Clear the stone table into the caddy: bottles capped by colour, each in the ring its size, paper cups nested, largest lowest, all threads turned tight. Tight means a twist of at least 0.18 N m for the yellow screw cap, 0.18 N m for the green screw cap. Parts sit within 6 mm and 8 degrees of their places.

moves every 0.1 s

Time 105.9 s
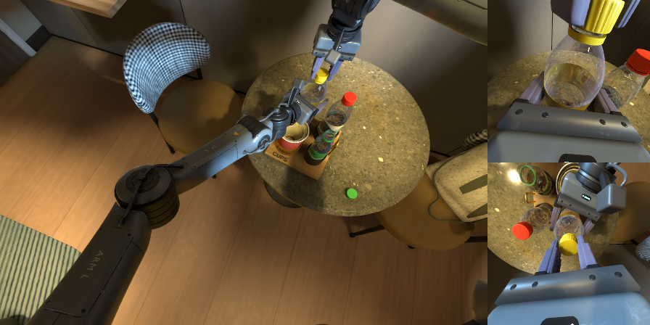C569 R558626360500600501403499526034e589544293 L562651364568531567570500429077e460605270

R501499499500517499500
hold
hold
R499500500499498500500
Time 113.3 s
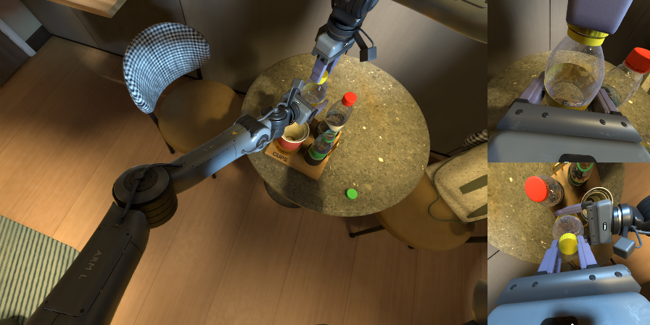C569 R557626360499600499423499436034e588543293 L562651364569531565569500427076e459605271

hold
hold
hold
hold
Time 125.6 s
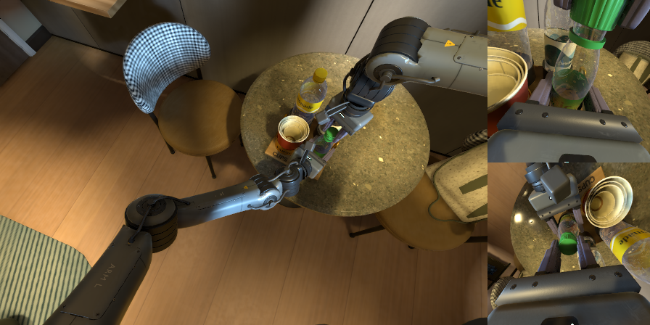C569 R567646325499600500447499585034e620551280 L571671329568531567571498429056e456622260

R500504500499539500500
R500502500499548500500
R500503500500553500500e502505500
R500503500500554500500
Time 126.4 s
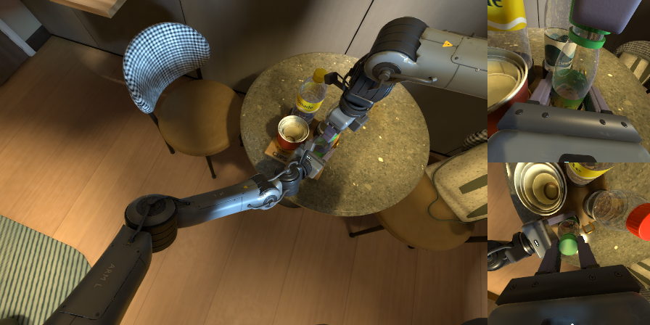C569 R567646325500600499583501555034e620554280 L571671329568531567571498430056e456622260

R501503501501554500500e500501500
R501503501501551500500e498495500
R501503501501538499500
R501502501501525499500
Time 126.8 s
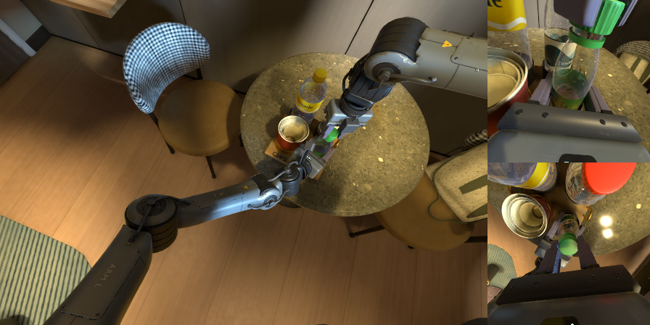C569 R567646325499600499600501493034e620554280 L571671329568531567571498430056e456622260

R501502501501520499500
R501502501501518499500
R501502501501518499500
R502502501501520499500
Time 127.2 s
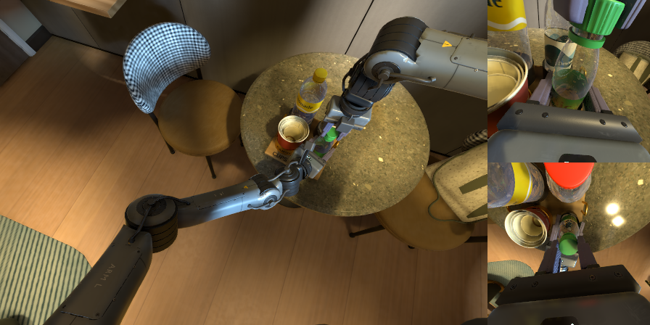C569 R567646325499600499594500465034e621555280 L571671329568531567571498430056e456622260

R502503500501533499500e500495499
R502503500501546499500
R502503500501552499500e500501500
R502503500500554499500
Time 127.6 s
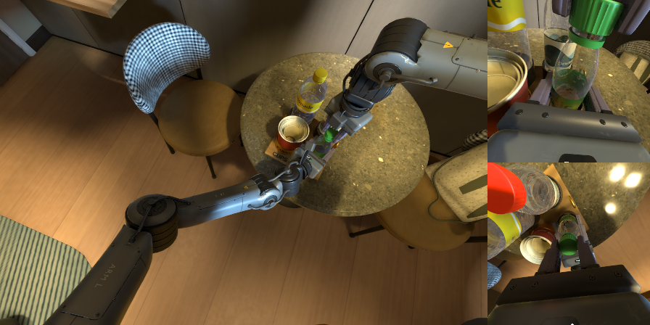C569 R567646325499600499559500419034e621554280 L571672329567531567571498429056e457622260

R502503500500554499500e499498500
R502503500500553499500
R502503499500553498500e499501501
R502503499500554498500
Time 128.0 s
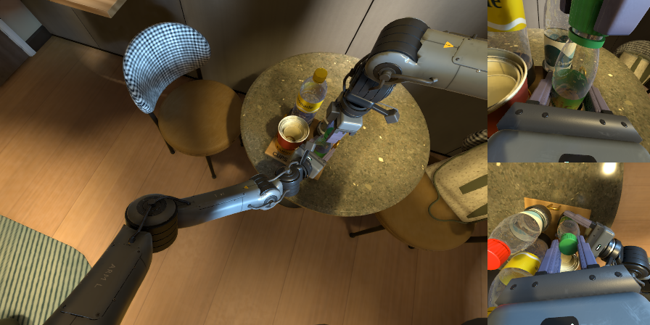C569 R567646325499600499482499402034e621554280 L571671329567531567571498429056e457622260

R502503499500554499500e499497500 L499500500499500500500
R502503499500553499500
R501503499500553499500
R501502498500552499500e500505501
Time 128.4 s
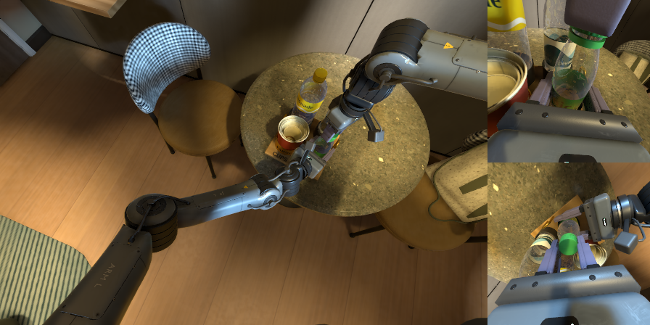C569 R567647325499600500416499445034e621555280 L571671329568531567571498429056e456622261

R501501499499544499500e498497501 L499500500
R501500499499532499514e497494501
R501500499500518499500
hold
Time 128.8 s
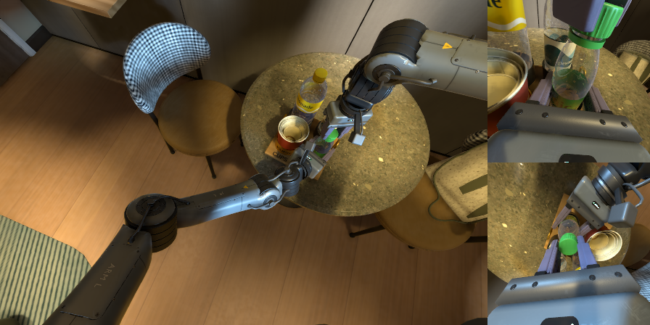C569 R567647325499600500400499492034e621554280 L571671329568531567571498429056e456622261

hold
hold
hold
R500500500500498500500
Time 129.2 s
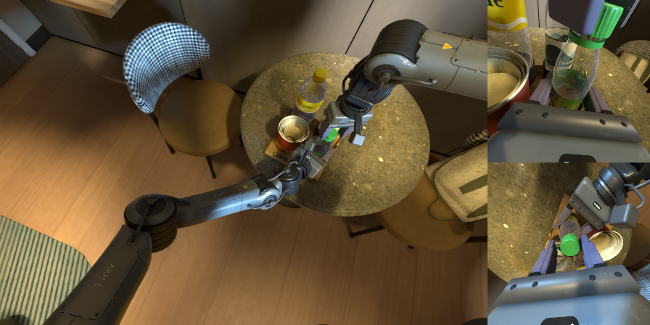C569 R567647325500600500400500492048e621554280 L571672329567531567571498430056e456622261

R501500500500488500500
R501499500500475500500e498494500
R500499500500461500500
R500500500500451500500
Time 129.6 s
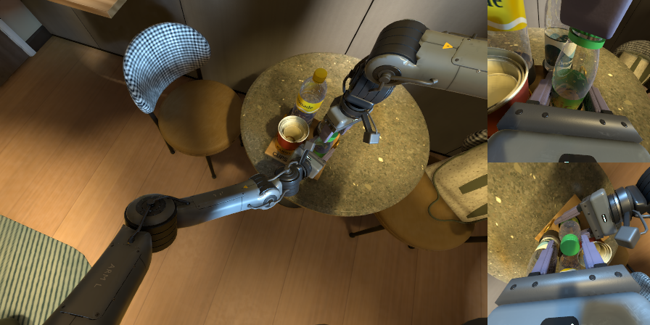C569 R568647325500600500414500448048e620552280 L571672329567531567571498430056e456622261

R500501500500447500500e497493500
R500500500500447500500
R500499500500447500500
R500500500500447500500e497492500
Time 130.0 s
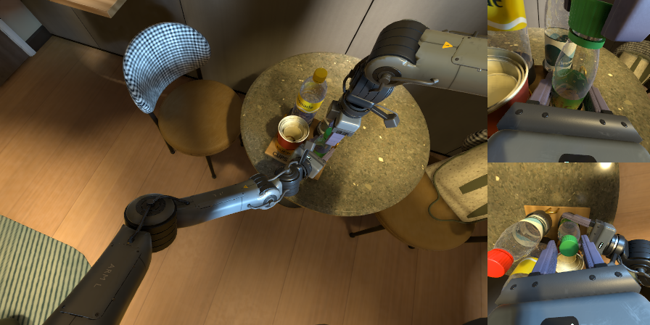C569 R568647325500600500478500402048e619550280 L571671329567531567571498430056e456622261

R500500501500446500500
R500500501500446500500e500499500
R500500501500447500500
R500500500500447500500
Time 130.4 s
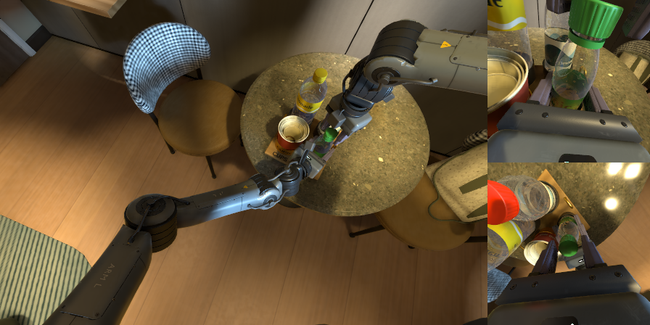C569 R568647325500600500557500418048e618548280 L571672329567531567571498430056e456622261

R500500500500446500500e501502500
R500500500500446500500
R500501500500447500500
R499500500500447501500e500500500
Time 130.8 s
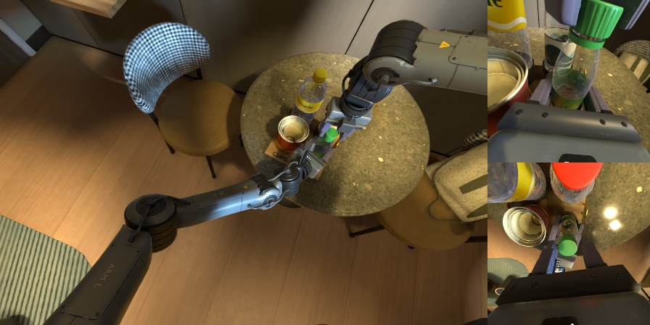C569 R567647325500600500599500486048e618548280 L571672329567531567571498430056e456622261

R499500500500447501500
R500500500501449500500
R500500500501457500500
R500500500500467500500e499502501
